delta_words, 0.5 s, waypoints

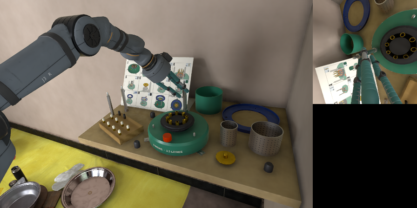R 75 345 759, 58 76 29, 6 32 -95, 33. Base. Camera 523, -5 46 88, 99 11 0

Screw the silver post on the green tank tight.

R right 7 up 4 near 6 tipnear 2 ccw 37 tipleft 3 B500500500
